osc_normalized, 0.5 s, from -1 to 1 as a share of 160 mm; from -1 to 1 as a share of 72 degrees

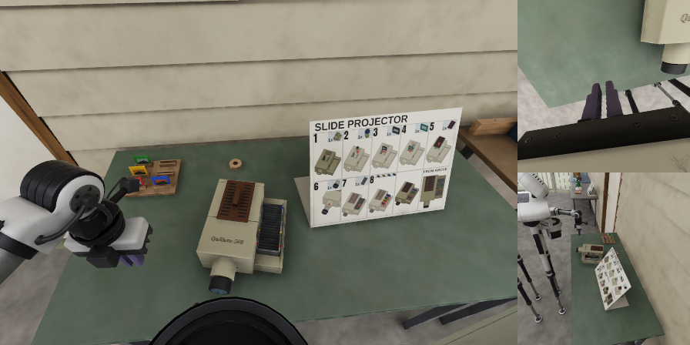R 499 152 158, 1 0 -100, -26 -97 0, 9. Base. Camera 245 -23 620, 64 -20 -74, -30 -95 0

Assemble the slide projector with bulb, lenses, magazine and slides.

[0.000, 0.000, 0.000, 0.000, 0.000, 0.000, 0.83, -0.047, 0.331, 0.034]
